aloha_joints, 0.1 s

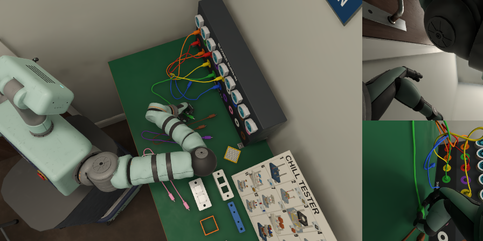R joints 94 72 -98 132 66 -112 105, 500 -281 804, 11 -63 -77, 98 18 0, 3, tips 15 27 91, 16 48 92, 5 37 57. L joints -30 23 -18 144 0 80 27, 238 229 1001, 48 -50 72, -5 -83 -55, 81, tips 13 10 103, 18 -89 104, 3 -90 105. Torso joints 138. Base. Camera 187 -480 1875, 24 20 -95, 63 -78 0
[-0.522, 0.409, -0.313, 2.506, 0.000, 1.388, 0.480, 1.00, 0.013, 0.010, 0.103, 0.018, -0.089, 0.104, 0.003, -0.090, 0.105, 1.639, 1.251, -1.703, 2.303, 1.150, -1.950, 1.838, 0.03, 0.015, 0.027, 0.091, 0.016, 0.048, 0.092, 0.005, 0.037, 0.057, 0.138, 0.000, 0.000, 0.000]

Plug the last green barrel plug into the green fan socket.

[-0.521, 0.409, -0.313, 2.506, 0.000, 1.387, 0.479, 1.00, 0.013, 0.010, 0.103, 0.018, -0.089, 0.104, 0.003, -0.090, 0.105, 1.639, 1.252, -1.704, 2.302, 1.148, -1.948, 1.836, 0.00, 0.018, 0.050, 0.076, 0.020, 0.027, 0.076, 0.005, 0.037, 0.055, 0.138, 0.000, 0.000, 0.000]
